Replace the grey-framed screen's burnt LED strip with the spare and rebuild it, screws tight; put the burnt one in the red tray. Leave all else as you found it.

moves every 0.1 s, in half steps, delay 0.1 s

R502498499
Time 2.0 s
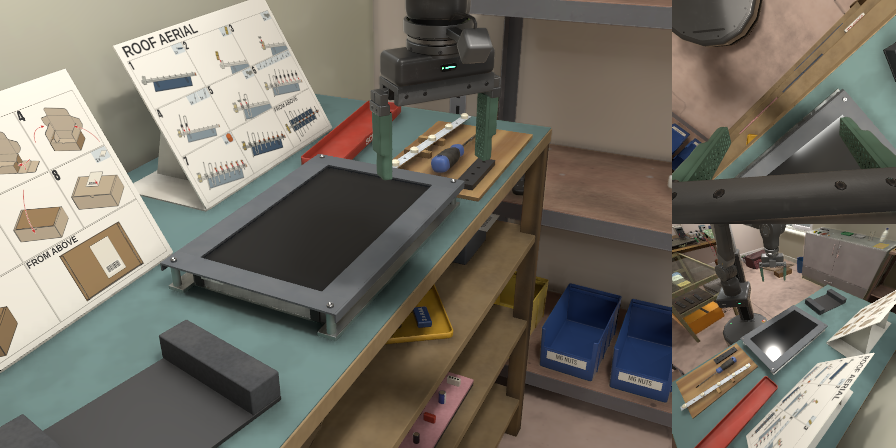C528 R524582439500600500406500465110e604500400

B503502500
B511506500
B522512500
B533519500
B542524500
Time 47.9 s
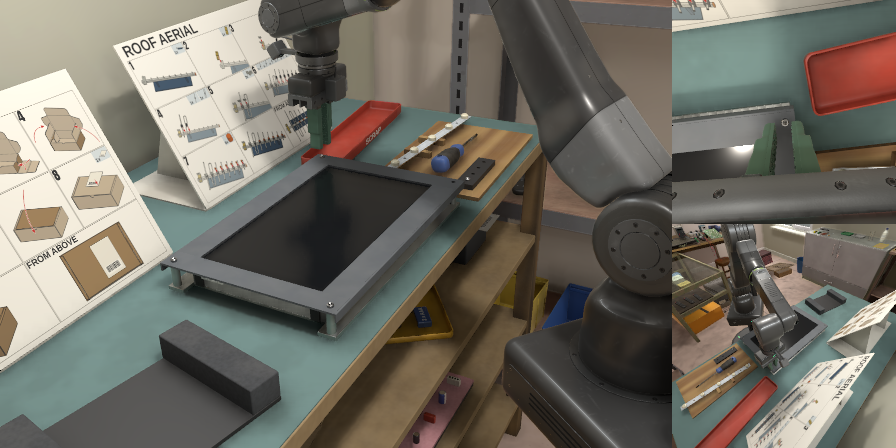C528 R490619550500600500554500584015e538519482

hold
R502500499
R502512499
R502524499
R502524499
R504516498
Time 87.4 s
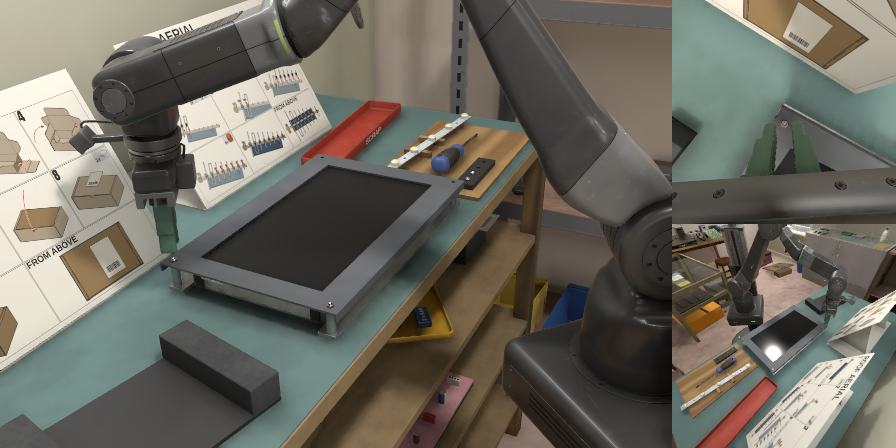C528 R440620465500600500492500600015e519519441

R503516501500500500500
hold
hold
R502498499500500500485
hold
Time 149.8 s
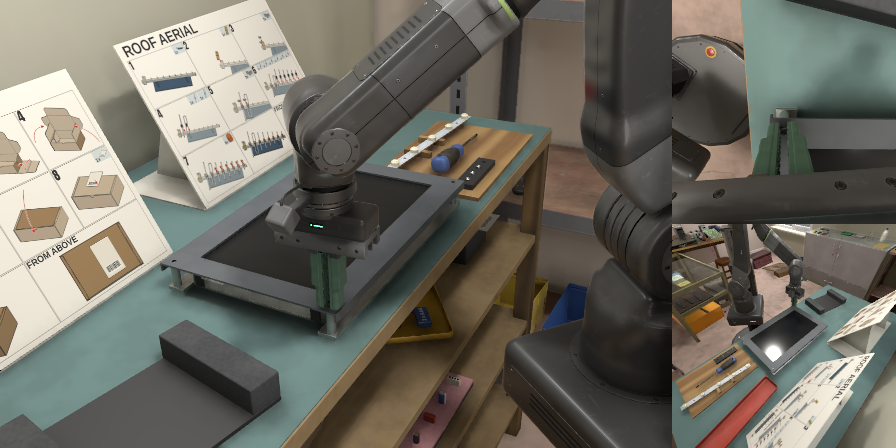C528 R493624435500600500405500531007e557498429

R501500502500384500500
R501500502500384500500
R503500501500384500500
R503500501500384500500
R503500501500384500500
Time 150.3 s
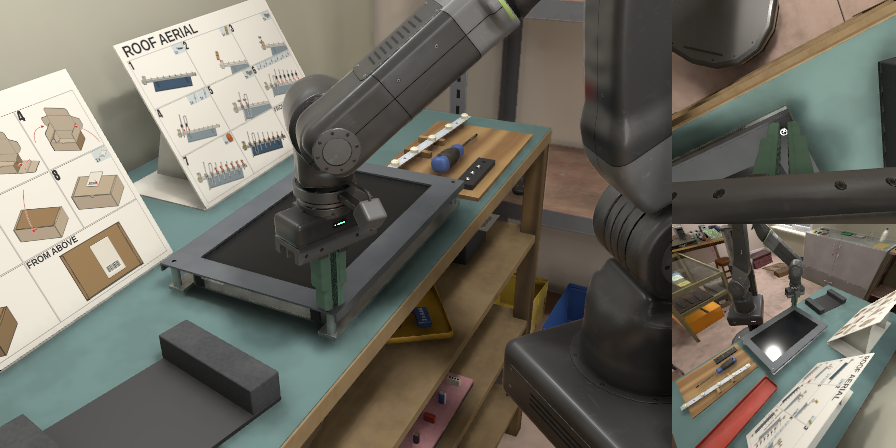C528 R493624435500600500428500431007e557498429

R503500501500384500500
R503500501500384500500
R503500501500384500500
R501500502500382500500
R501500502502382499500
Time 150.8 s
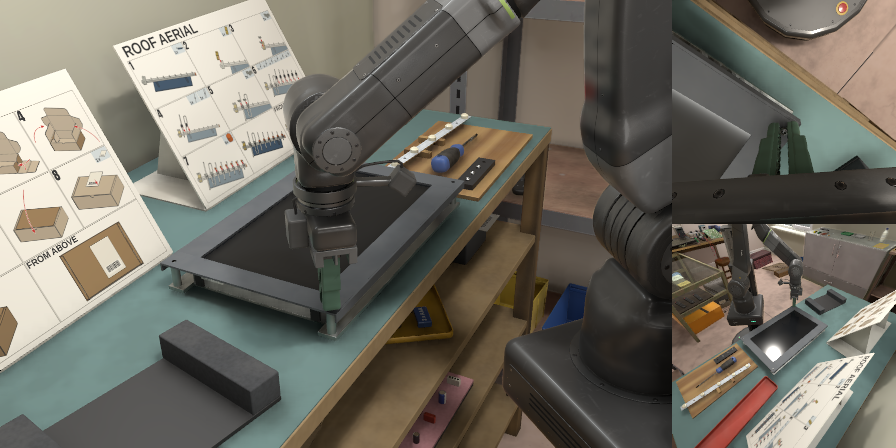C528 R493623435500600500529500404007e557498429

R501500502502384499500
R501500502500384500500
R501500502501384502500
R501500502501384502500
R501500502500384500500
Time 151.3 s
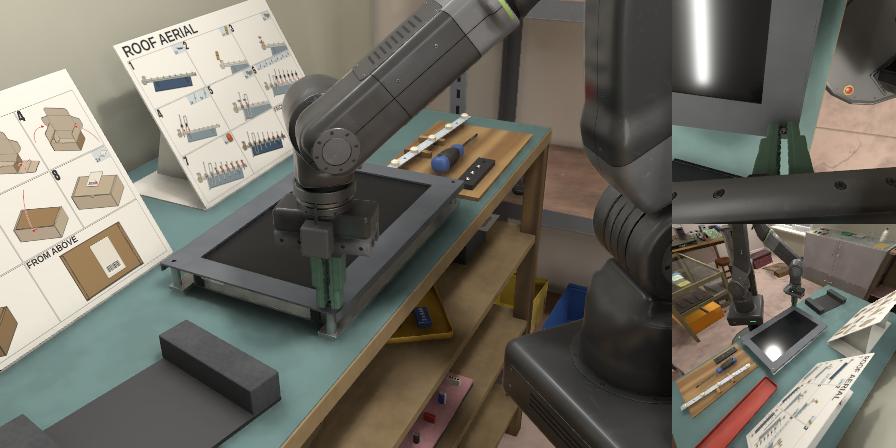C528 R493623435500600500596500471007e557498429

R501500502500384500500
R501500502500384500500
R501500502500384500500
R501500502500384500500
R501500502500388500500
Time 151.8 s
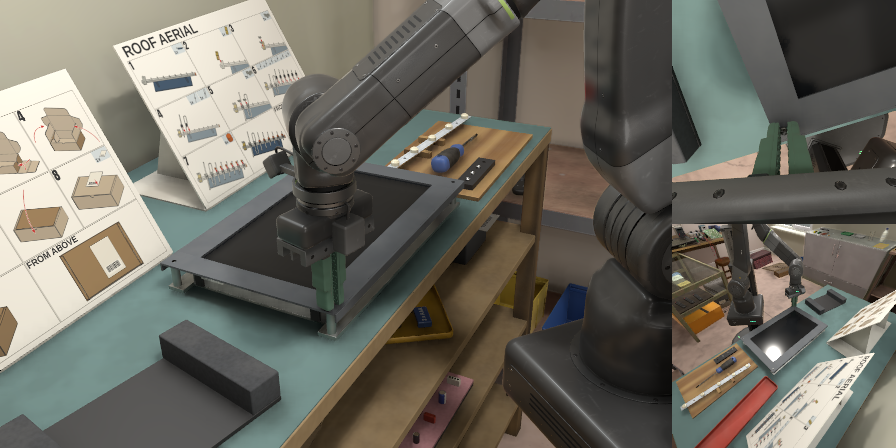C528 R493623435500600500562500579007e557498429

R501500502500408500500
R501500502500432500510
R501500502500464500508
hold
hold
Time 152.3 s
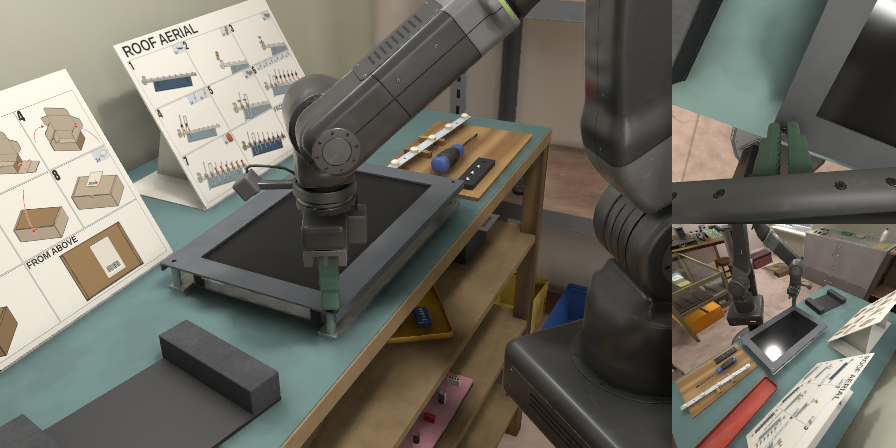C528 R493623435500600500504500600007e557498429

R501500502500500500500
hold
R503498501498508501500
R503498501498548501500
R503500501500592500500
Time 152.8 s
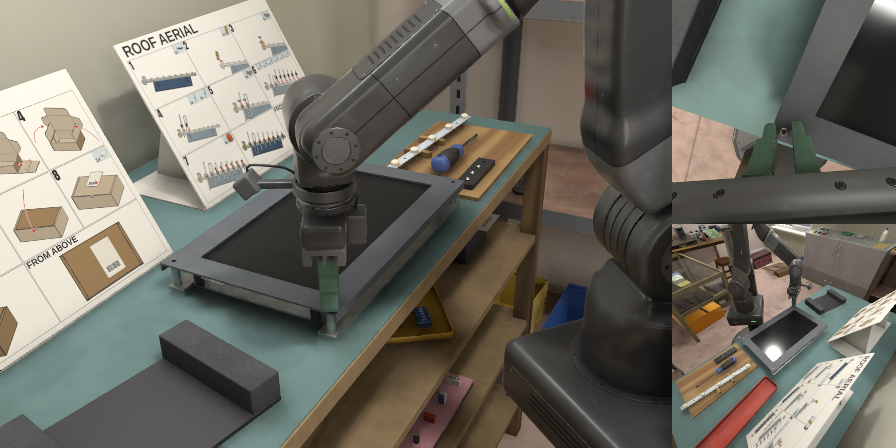C528 R493623435500600500510500599015e557498429

R501500502500612500500
R500500500500616500500
R502498499500616500500
R503498501500616500500
R503498501500616500500
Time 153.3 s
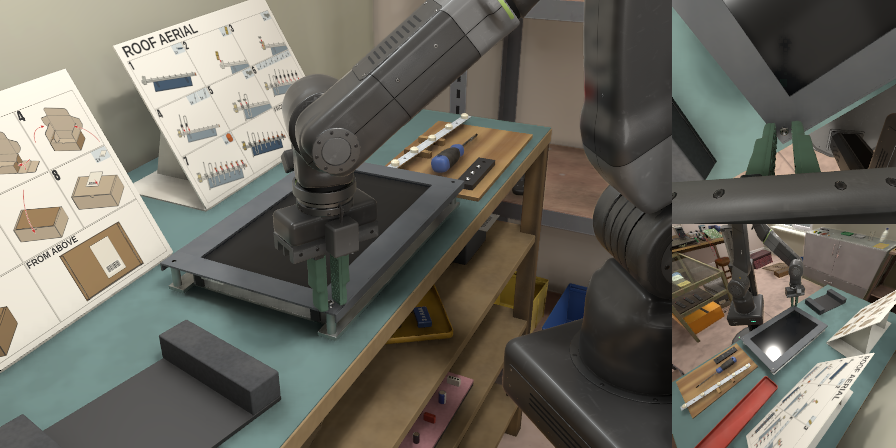C528 R493623435500600500591500541015e557498429

R501500502500616500500
R501500502500616500500
R501500502500618500500
R503498501500618500500
R503498501500616500500
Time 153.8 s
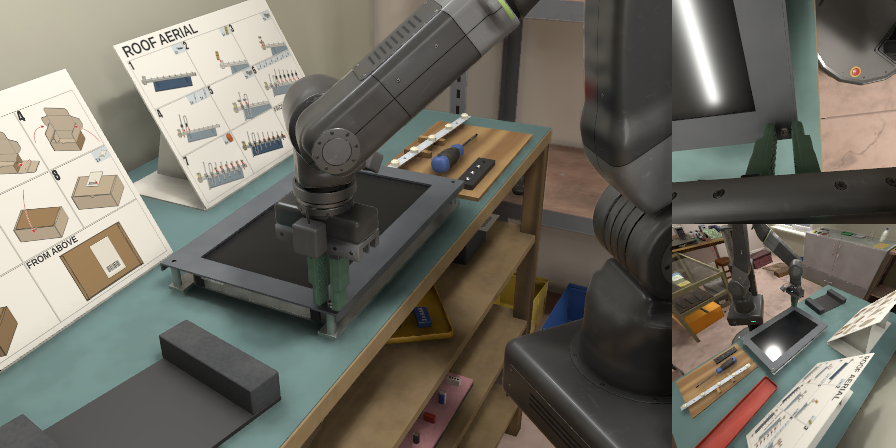C528 R493624435500600500578500437015e557498429

R503498501500616500500
R500500500500616500500
R500500500500616500500
R503500501498616501500
R503498501498616501500
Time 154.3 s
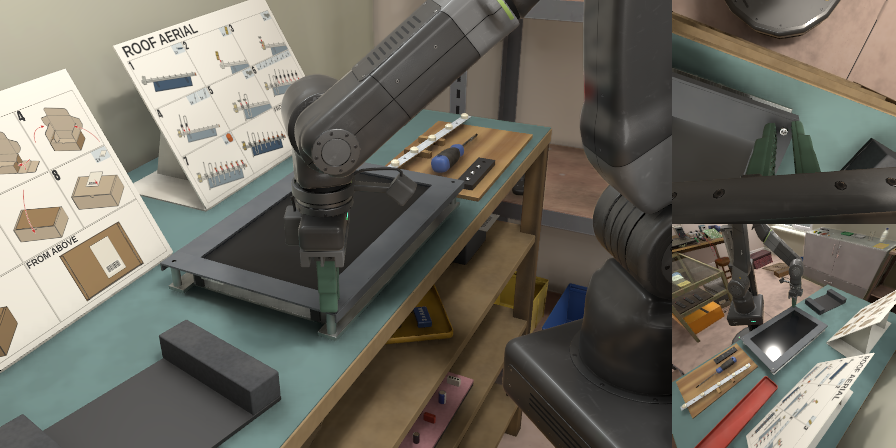C528 R493623435500600500491501400015e557498429

R501498502500616500500
R501500502500616500500
R503500501500616500500
R503498501500616500500
R501498502500616500500
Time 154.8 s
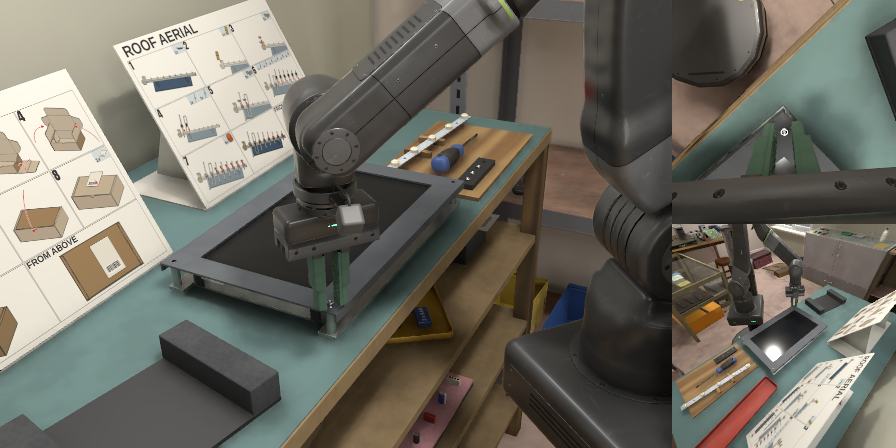C528 R493623435500600500404500472015e557498429

R501500502500616500500
R503500501500616500500
R502498499501616502500
R502498499501612502500
R501500502498592501500
